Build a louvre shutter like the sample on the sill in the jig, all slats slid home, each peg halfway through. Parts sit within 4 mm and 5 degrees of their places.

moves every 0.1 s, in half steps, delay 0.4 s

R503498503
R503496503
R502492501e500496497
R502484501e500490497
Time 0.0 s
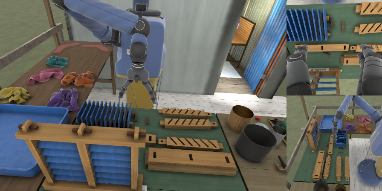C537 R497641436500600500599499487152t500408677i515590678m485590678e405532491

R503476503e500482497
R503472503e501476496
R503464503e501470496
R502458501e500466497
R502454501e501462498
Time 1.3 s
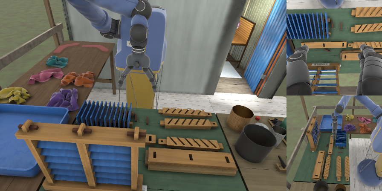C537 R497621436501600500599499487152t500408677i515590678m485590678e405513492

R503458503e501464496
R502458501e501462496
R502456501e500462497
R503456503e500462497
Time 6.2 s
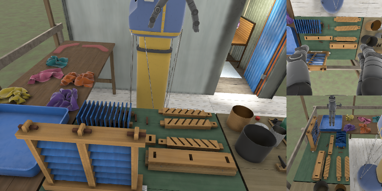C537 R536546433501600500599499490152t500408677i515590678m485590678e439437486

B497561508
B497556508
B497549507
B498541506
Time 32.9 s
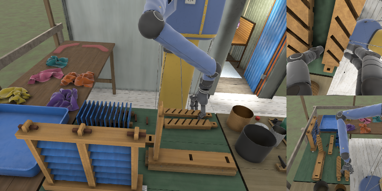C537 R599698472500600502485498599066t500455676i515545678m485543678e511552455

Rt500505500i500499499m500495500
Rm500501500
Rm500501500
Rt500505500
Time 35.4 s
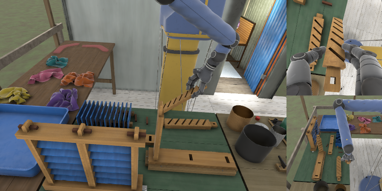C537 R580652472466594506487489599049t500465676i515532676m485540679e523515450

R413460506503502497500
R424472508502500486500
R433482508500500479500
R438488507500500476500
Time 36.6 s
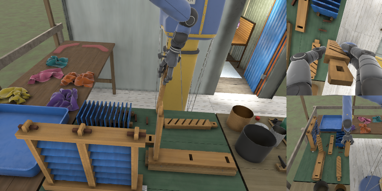C537 R534633474481598506486491599047t500465676i515529676m485540679e466488471

R505526504502504501500e479554503
Re486530504
R500510506t500515497m500482497
hold
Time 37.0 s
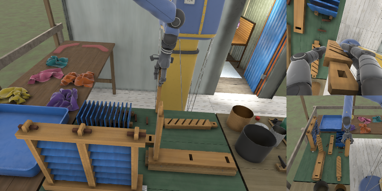C537 R529637474488599506489493599047t500465676i515529676m485540679e451493480

Rt500515496i500499499
R503508503t500521494i500495498m500478495
R503504503i500494498m500477495
R504498501
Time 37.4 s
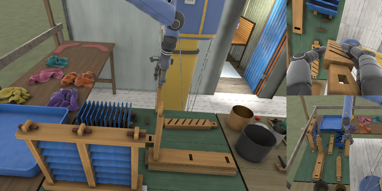C537 R529638474489599506490493599047t500465676i515529676m485540678e448499480

R506488500i500498500
R511476494
R517466486t500519494i500501500m500477495
R528462477e518474492
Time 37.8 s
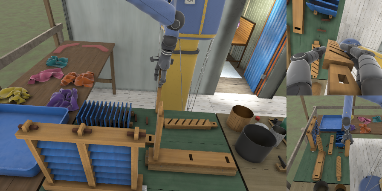C537 R529638474488599506490493599044t500465676i515525675m485540678e448499480

R533460468t500518495i500502501m500478496e523472488
R541460456e530474484
R551464447e542478476
R558470436e549484471
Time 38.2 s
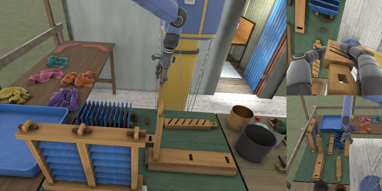C537 R531633472488599507490492599044t500466676i515524675m485541679e450496480

R563474430500498500500t500517495i500501500m500479495e554488468
R568478424t500516495e563494464
R571484421e570498462
R575490419497498500500e572502462
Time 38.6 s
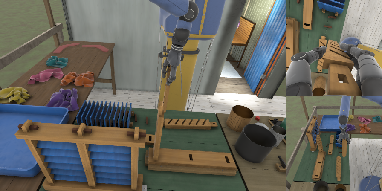C537 R540626461488599507490492599045t500466676i515526676m485541679e458490475

R576490418t500517495e577504463
R575490419498498499500e573504468
R573490418e577508469
R573490418e580506471
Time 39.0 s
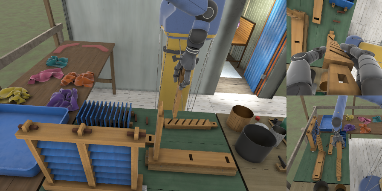C537 R555623444487599508489491599045t500466676i515526676m485541679e474488467

R575490419497498500500
R576490418
R575490419
R573490418496498499500
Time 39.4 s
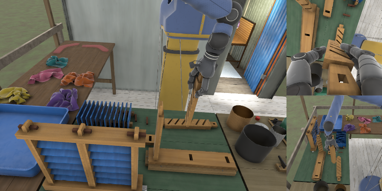C537 R571621426488599508488490599045t500466676i515526676m485541679e492488460

R572492420
R570494423
R566496427497498500500
R560498433e603524494
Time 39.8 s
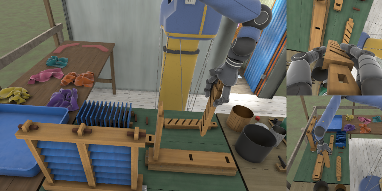C537 R587620408487599508488491599045t500466676i515526676m485541679e512490454

R555502442e596526499
R546504453
R536504462497498500500
R526502470
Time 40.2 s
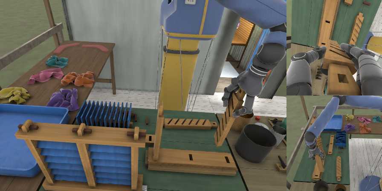C537 R602620391488599508486491599045t500466676i515526676m485541679e534494452

R519504482
R512502489
R507500495
R504498498
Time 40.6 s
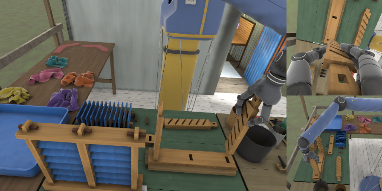C537 R611621380488599507486491599045t500466676i515526676m485541679e552499452

hold
R500496503
hold
hold
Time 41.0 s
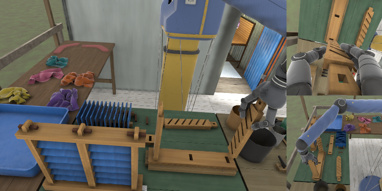C537 R614622378487599507486492599045t500466676i515526676m485541679e558502453

hold
R502496504
R500496506
hold
hold
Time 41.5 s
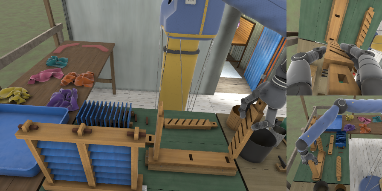C537 R614622377488599506486492599045t500466676i515526676m485541679e558502453

hold
R500498503
R500500503
R497502503
R496502502
R494502500
